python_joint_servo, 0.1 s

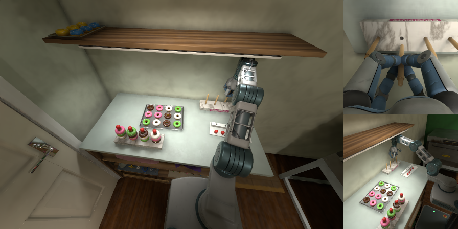R joints 14 -1 50 43 -1 76 -57, 768 -165 153, 18 -4 -98, 70 70 10, 7, tips 0 -11 157, 12 0 156, 0 15 157, -14 0 157. Torso joints 587. Base. Camera 18 174 707, 66 9 -75, 14 -99 0
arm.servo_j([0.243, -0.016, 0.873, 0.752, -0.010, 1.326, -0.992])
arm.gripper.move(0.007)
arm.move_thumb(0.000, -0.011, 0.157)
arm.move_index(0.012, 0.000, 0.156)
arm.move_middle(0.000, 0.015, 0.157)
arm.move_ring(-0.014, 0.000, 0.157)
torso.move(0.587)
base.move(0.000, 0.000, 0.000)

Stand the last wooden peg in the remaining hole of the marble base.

arm.servo_j([0.244, -0.017, 0.857, 0.797, -0.010, 1.299, -0.993])
arm.gripper.move(0.000)
arm.move_thumb(0.000, -0.005, 0.154)
arm.move_index(0.003, 0.000, 0.152)
arm.move_middle(-0.001, 0.005, 0.152)
arm.move_ring(-0.002, 0.000, 0.151)
